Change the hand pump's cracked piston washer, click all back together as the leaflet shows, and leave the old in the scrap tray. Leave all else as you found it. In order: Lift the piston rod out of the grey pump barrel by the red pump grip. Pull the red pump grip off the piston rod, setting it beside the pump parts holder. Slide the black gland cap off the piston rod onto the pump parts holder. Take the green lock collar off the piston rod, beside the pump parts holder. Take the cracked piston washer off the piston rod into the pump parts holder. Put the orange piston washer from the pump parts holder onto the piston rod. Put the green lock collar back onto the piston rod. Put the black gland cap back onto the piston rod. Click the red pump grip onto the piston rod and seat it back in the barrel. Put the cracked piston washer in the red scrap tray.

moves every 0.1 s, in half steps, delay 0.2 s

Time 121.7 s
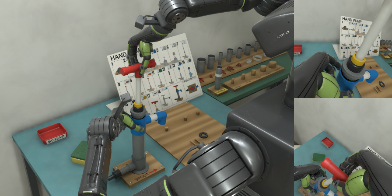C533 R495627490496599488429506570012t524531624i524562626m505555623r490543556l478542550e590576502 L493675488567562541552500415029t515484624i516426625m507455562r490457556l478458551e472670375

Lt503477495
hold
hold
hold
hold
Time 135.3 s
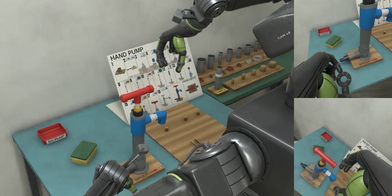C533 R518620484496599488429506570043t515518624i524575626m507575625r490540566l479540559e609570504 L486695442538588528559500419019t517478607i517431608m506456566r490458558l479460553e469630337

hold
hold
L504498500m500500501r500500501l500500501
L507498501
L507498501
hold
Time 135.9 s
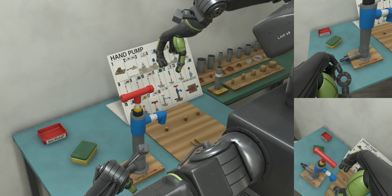C533 R518620484496599488429506570043t515518624i524575626m507575625r490540566l479540559e609570504 L487695442537589528559500420019t517478607i517431608m506456566r490458559l478460554e469631337

hold
hold
B502504494
B506512483
B511522469
B516531456
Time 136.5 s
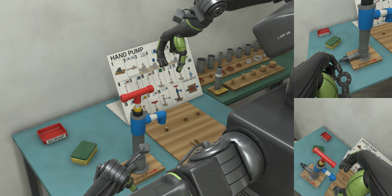C533 R519620485495599488430505572043t515518624i524575626m507575625r490540566l479540559e609570503 L487695444538589527557501418019t517478607i517431608m506456566r490458559l478460554e465631339

B521538445
L493502499499500498500 B525544437
B527548430
B528549427
B529549427
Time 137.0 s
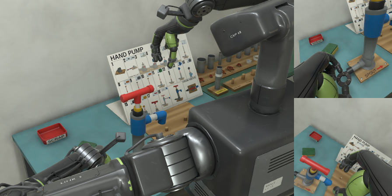C533 R511620496493599489450505586043t515518624i524575626m507575625r490540566l479540559e605570493 L470696464544588517536500407019t517478607i517431608m506456566r490458559l478460554e429631364

B528548430
B525544436
B521538444
B516531455
B512522468
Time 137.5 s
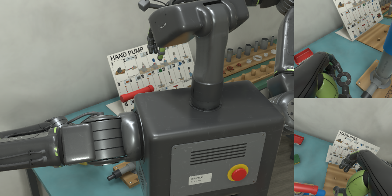C533 R508621508491599491471506595043t515518624i524575626m507575625r490540566l479540559e599570482 L461696486546588506514500401019t517478607i517431608m506456566r490458559l478460554e395631402

B507513481
hold
hold
hold
hold
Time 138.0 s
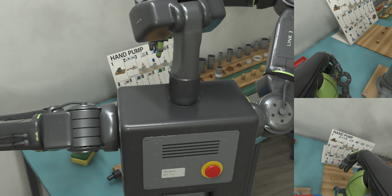C533 R508620511490599492477506597043t515518624i524575626m507575625r490540566l479540559e597570479 L460695492546588503508500400019t517478607i517431608m506456566r490458559l478460554e388631413

hold
hold
Lt501499499
hold
hold
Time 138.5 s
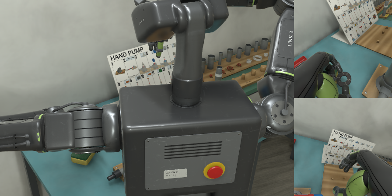C533 R508621512490599492477506597043t515518624i524575626m507575625r490540566l479540559e596570480 L459696492547588503508500400019t517478607i517431608m506456566r490458559l478460554e389631413

hold
L494498505498494501500
L483500515495486503500
L473500522491478504500
L465500530489472505500
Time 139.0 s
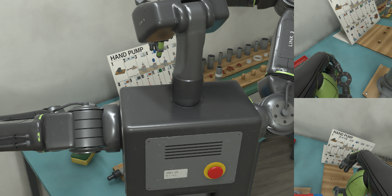C533 R508620511490599492477506597043t515518624i524575626m507575625r490540566l479540559e596570480 L458696494546589504513498401019t518478607i517432608m506456566r490458559l478460554e389631414

L461502534489468505500
L459502535487466506500
L459500535488466508500t499498499
L459500535488466508500
L459502535487466506500
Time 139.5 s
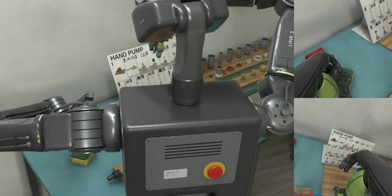C533 R508620512490599492477506597043t515518624i524575626m507575625r490540566l479540559e596570480 L447697504539592506541489410019t518478607i517432608m506456566r490458559l478460554e389635420

L459502535487466506500
L459502535487466506500
L457500536488466508500
L459500535488466508500t499498499
L460500537487466506500
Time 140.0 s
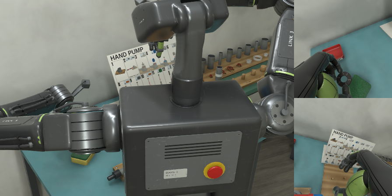C533 R508620512490599492477506597043t515518624i524575626m507575625r490540566l479540559e596570480 L434698514532595507569482430019t518478607i517432608m506456566r490458559l478460554e392639430

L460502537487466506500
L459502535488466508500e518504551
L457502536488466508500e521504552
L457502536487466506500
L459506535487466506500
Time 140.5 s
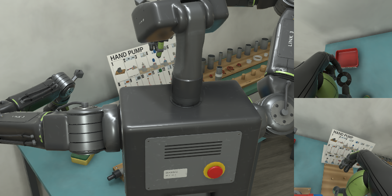C533 R508621512490599492477506597043t515518624i524575626m507575625r490540566l479540559e596570480 L422699525524597504588480458019t517478607i517432608m506456566r490458559l478460554e397642443

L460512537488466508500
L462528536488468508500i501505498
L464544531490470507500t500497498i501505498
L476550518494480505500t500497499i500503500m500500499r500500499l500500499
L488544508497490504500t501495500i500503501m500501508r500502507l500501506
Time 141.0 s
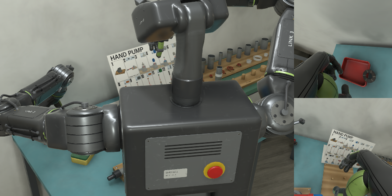C533 R508620512490599492477506597043t515518624i524575626m507575625r490540566l479540559e596570480 L411706535518598499598482490015t517476606i518436606m506456566r490458559l478460554e406646458

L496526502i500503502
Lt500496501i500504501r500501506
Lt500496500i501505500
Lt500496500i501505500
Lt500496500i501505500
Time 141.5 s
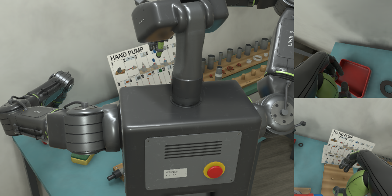C533 R508620511490599492477506597043t515518624i524575626m507575625r490540566l479540559e596570480 L409713536517599499598483494006t517470607i518441608m506457574r490460566l478461560e409649460

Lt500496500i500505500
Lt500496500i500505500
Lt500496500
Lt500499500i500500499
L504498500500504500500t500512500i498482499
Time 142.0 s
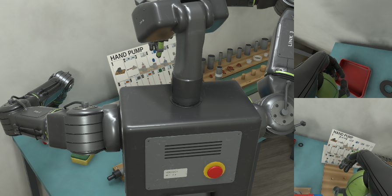C533 R508620512490599492477506597043t515518624i524575626m507575625r490540566l479540559e596570480 L409713536517599499598483494000t517464607i519448608m506457574r490460566l478461560e409649460

L506498504501512502500t498520501i497474499
L510500506502520504500
L511502510502528504500t498511501
L513504514504534505500t500504499
L514504515504536505500
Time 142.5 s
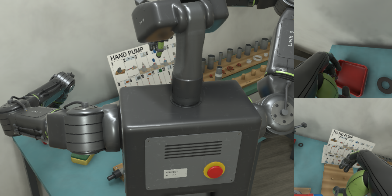C533 R508620511490599492477506597043t515518624i524575626m507575625r490540566l479540559e596570480 L410714538515599497597485480028t516483608i516423607m506457574r490460566l478461560e409649460

L514504515503536505500
L514504515504536505500
L515504513504536505500
L515502513504536505500
L514502515504538503500
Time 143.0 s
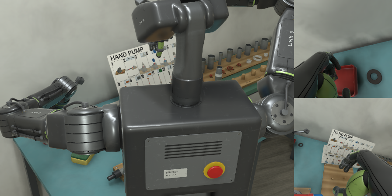C533 R508620512490599492477506597043t515518624i524575626m507575625r490540566l479540559e596570480 L414716542510599496585490448029t516484607i516422607m506457574r490460566l478461560e408650458

L514504515504538505500
L514504515504536505500e497494499
L516502515504536505500
L514500515504536505500
L515504513503536505500
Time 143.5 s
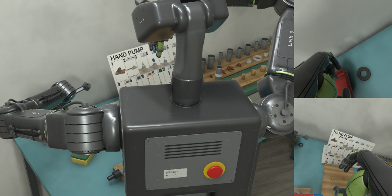C533 R508620512490599492477506597043t515518624i524575626m507575625r490540566l479540559e596570480 L417717547505600497561495421029t516484607i516422607m506457574r490460566l478461560e407649457

L512504512503534505500
L512504512504534503500
L511502510504528503500
L508500507504520503500
L506498504503512501500
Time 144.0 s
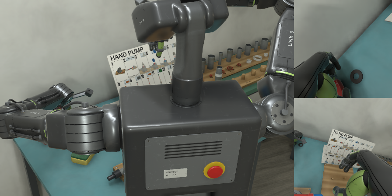C533 R508620511490599492477506597043t515518624i524575626m507575625r490540566l479540559e596570480 L420719551500600499533499406029t516484607i516422607m506457574r490460566l478461560e407649457

hold
hold
hold
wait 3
L514508502
L525520506
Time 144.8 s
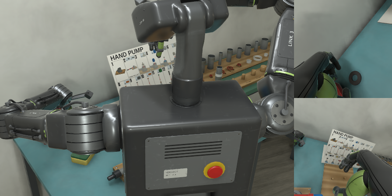C533 R508620511490599492477506597043t515518624i524575626m507575625r490540566l479540559e596570480 L421719552500600500528500404029t516484607i516422607m506457574r490460566l478461560e407649457

L523526507
L514526502
L508524498
L504520498500500500500
hold
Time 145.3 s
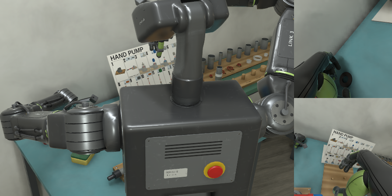C533 R508621512490599492477506597043t515518624i524575626m507575625r490540566l479540559e596570480 L425726553500600500528500404029t516484607i516422607m506457574r490460566l478461560e410653459

hold
L501498497
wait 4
L501500497
Lt499501500
hold
L502500499
hold
Lt501495500i501505501
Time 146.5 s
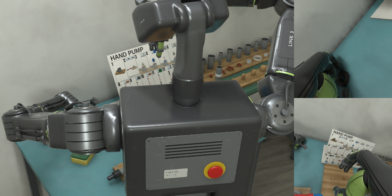C533 R508620511490599492477506597043t515518624i524575626m507575625r490540566l479540559e596570480 L425728553500600500528500404030t516484607i516422607m506457574r490460566l478461560e411654459

hold
hold
Lt500496500i500505500
Li500505500
Li500505500
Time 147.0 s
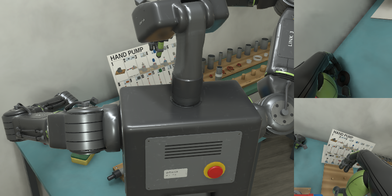C533 R508620512490599492477506597043t515518624i524575626m507575625r490540566l479540559e596570480 L425728553500600500528500404022t516479607i517427608m506457574r490460566l478461560e411654459

Lt500503500i500501500
Lt500500499i500502499m500500499r500500499l501500499
Lt500498499i500503499m500500497r500500497l501500498
Lt500498499l501500497
L501492497t501497499i501504499m500500497r500500497
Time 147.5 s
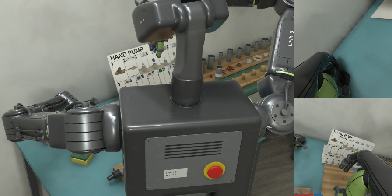C533 R508620511490599492477506597043t515518624i524575626m507575625r490540566l479540559e596570480 L425728553500600500528500404020t516479606i517431607m506457573r490460565l479461559e411654459

L502484499i501505499m500500497r500500497l500500498
L502476499t500497499m500500497l500500498
L504470498t500496499i501506499m500500497r500499498l500500498e492482502
L502464499
L499456498t500495498i501507497m500500497r500499498l500499498
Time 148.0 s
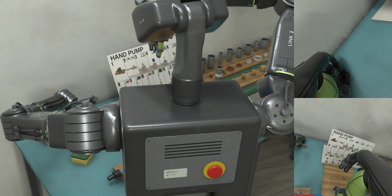C533 R508621512490599492477506597043t515518624i524575626m507575625r490540566l479540559e596570480 L425724553500600500528500404019t517477607i517431608m506457568r490460561l479460555e410652459

L497456495497504504500
L495468489496508506500i501507497m500500497r500499497l500499498
L489480485496512511500
L483490479493516514500
L477494475493520517500m500499499r499499498l500499498
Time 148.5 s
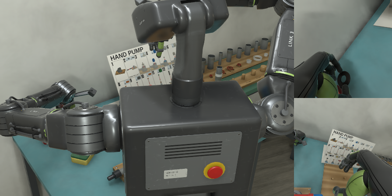C533 R508620511490599492477506597043t515518624i524575626m507575625r490540566l479540559e596570480 L423716551495600498523499403019t517477607i517431608m506457565r490459558l478459553e406647457

L474496473492524520500
L470496470490526520500
L472496469490528520500
L471494467491526522500
L471496467491526522500
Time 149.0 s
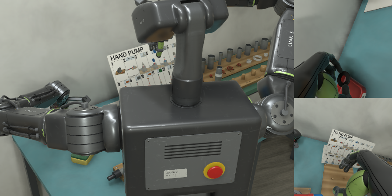C533 R508620511490599492477506597043t515518624i524575626m507575625r490540566l479540559e596570480 L414715544476597493501493400019t517477607i517431608m506456564r490458556l478458551e402644453

L472496469492526520500
L473496471492524520500
L477496475493520517500
L485496483494514512500
L492498488497508508500
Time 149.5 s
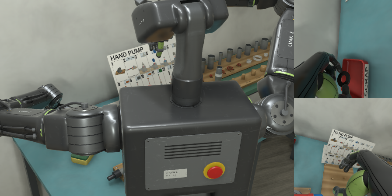C533 R508620511490599492477506597043t515518624i524575626m507575625r490540566l479540559e596570480 L405714536457590494480484403019t517477607i517431608m506456564r490458556l478458551e398641447

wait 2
L504496498500500500500
hold
L502504499
L502520499
L504528498e507506510
